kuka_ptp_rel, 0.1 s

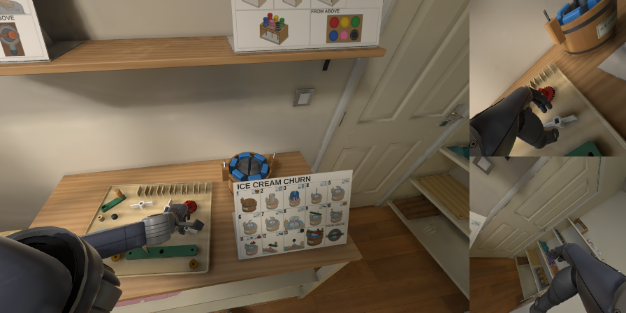R joints 105 84 -59 139 58 -85 43, 357 -401 1280, 26 -33 -91, 89 -29 36, 96, tips 15 -12 123, 21 106 124, 4 106 125, -13 107 122, -28 104 102. L joints 90 62 -132 113 5 -55 80, 379 298 920, 0 0 -100, -96 -29 0, 40, tips 15 -19 124, 24 -74 125, 6 -74 125, -10 -40 66, -22 -39 60. Torso joints 732. Base. Camera 111 22 1598, 69 20 -69, 28 -96 0

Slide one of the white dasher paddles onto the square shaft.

L: PTP_REL {A1 0.13, A2 -0.76, A3 -0.50, A4 -1.00, A5 -0.85, A6 0.58, A7 0.18}
L: GRIP(39.9)
